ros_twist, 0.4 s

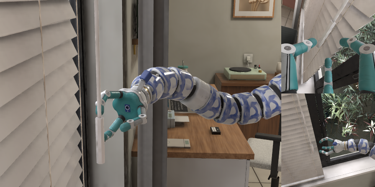R 205 723 1222, -40 90 -18, 91 40 0, 56, tips 0 -36 147, 31 18 147, -31 18 147. Camera -456 1220 1503, 72 -65 -25, -67 -75 0

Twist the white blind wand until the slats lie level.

twist: {linear: {x: -0.035, y: 0.050, z: -0.002}, angular: {x: 0.01, y: 0.01, z: 0.00}}
gripper: {position: 0.046}
thumb: {thumb_x: 0.000, thumb_y: 0.012, thumb_z: -0.001}
index: {index_x: -0.011, index_y: -0.008, index_z: -0.001}
middle: {middle_x: 0.011, middle_y: -0.008, middle_z: -0.001}
